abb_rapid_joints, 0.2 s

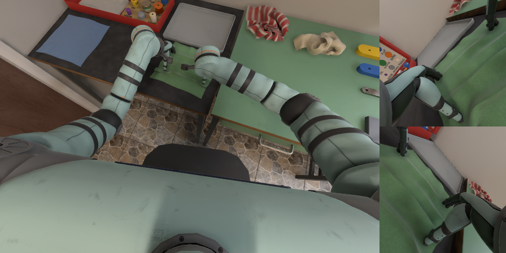R joints 56 16 -59 85 47 -106 114, 523 -2 12, 1 0 -100, 98 -21 0, 80, tips 13 -7 104, 18 86 105, 4 86 105. L joints 32 16 -11 89 41 -87 34, 571 175 12, 1 0 -100, -98 21 -1, 81, tips 13 11 103, 17 -90 104, 4 -91 105. Torso joints 252. Base. Head 8 66. Camera 107 9 548, 29 6 -95, 14 -99 -2
T_ROB_R: MoveAbsJ [56.0,16.0,-59.1,84.8,46.9,-106.4,114.4], vmax, fine, tool0;
T_ROB_R: g_MoveTo 80.1;
T_ROB_R: Set_thumb [13.3,-6.6,104.5];
T_ROB_R: Set_index [17.8,86.1,104.9];
T_ROB_R: Set_middle [4.0,86.1,104.8];
T_ROB_L: MoveAbsJ [32.4,15.6,-11.0,89.2,41.2,-86.6,33.8], vmax, fine, tool0;
T_ROB_L: g_MoveTo 80.6;
T_ROB_L: Set_thumb [12.9,10.7,103.2];
T_ROB_L: Set_index [17.3,-89.6,103.8];
T_ROB_L: Set_middle [3.5,-90.7,105.0];
Set_torso [251.8];
Set_base [0.0,0.0,0.0];
Set_head [8.0,66.0];

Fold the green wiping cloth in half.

T_ROB_R: MoveAbsJ [56.0,15.8,-59.3,83.9,46.7,-105.4,114.0], vmax, fine, tool0;
T_ROB_R: g_MoveTo 79.6;
T_ROB_R: Set_thumb [12.3,-5.9,104.0];
T_ROB_R: Set_index [17.9,85.9,104.9];
T_ROB_R: Set_middle [3.6,85.8,105.1];
T_ROB_L: MoveAbsJ [32.6,15.5,-11.1,88.4,41.0,-86.1,33.7], vmax, fine, tool0;
T_ROB_L: Set_thumb [13.0,10.9,103.7];
T_ROB_L: Set_index [17.4,-89.6,103.8];
T_ROB_L: Set_middle [3.0,-90.0,104.9];
Set_base [0.0,-0.2,0.0];
